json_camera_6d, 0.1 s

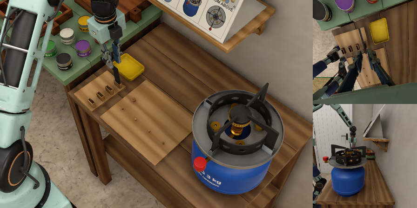R -137 -142 1398, 4 59 81, 74 -56 37, 19. Camera 1214, -2 -57 -82
{"arm": {"position": [-0.137, -0.142, 1.398], "rotation": [-0.676, -0.580, 0.455, 0.736, -0.564, 0.374], "gripper": 0.019}}

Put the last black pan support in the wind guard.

{"arm": {"position": [-0.137, -0.140, 1.402], "rotation": [-0.673, -0.586, 0.452, 0.739, -0.564, 0.369], "gripper": 0.019}}
